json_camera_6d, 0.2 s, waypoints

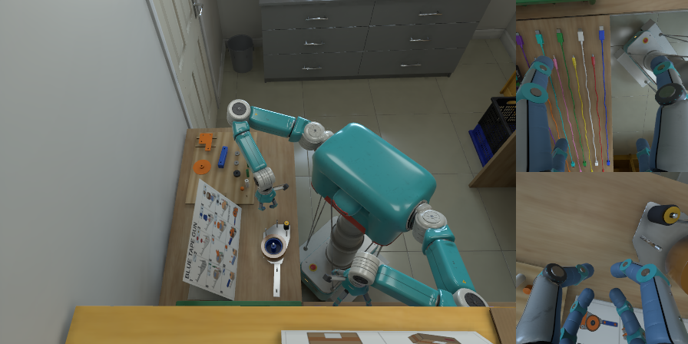R 37 139 1545, 6 55 84, -53 73 -44, 30, tips 0 -22 123, 22 0 123, 0 22 123, -22 0 123. L 300 379 1136, 5 55 84, -66 -61 44, 126, tips 0 73 123, 73 0 123, 0 -73 123, -73 0 123. Camera 1476, -5 -55 -83
{"right": {"position": [0.037, 0.139, 1.545], "rotation": [0.848, 0.414, -0.331, -0.527, 0.729, -0.437], "gripper": 0.030, "thumb": [0.000, -0.022, 0.123], "index": [0.022, 0.000, 0.123], "middle": [0.000, 0.022, 0.123], "ring": [-0.022, 0.000, 0.123]}, "left": {"position": [0.300, 0.379, 1.136], "rotation": [-0.754, 0.569, -0.328, -0.655, -0.613, 0.441], "gripper": 0.126, "thumb": [0.000, 0.073, 0.123], "index": [0.073, 0.000, 0.123], "middle": [0.000, -0.073, 0.123], "ring": [-0.073, 0.000, 0.123]}}

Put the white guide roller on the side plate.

{"right": {"position": [0.010, 0.111, 1.565], "rotation": [0.920, 0.296, -0.258, -0.388, 0.785, -0.482], "gripper": 0.030, "thumb": [0.000, -0.022, 0.123], "index": [0.022, 0.000, 0.123], "middle": [0.000, 0.021, 0.123], "ring": [-0.022, 0.000, 0.123]}, "left": {"position": [0.300, 0.379, 1.136], "rotation": [-0.754, 0.568, -0.328, -0.654, -0.613, 0.442], "gripper": 0.126, "thumb": [0.000, 0.073, 0.123], "index": [0.073, 0.000, 0.123], "middle": [0.000, -0.073, 0.123], "ring": [-0.073, 0.000, 0.123]}}
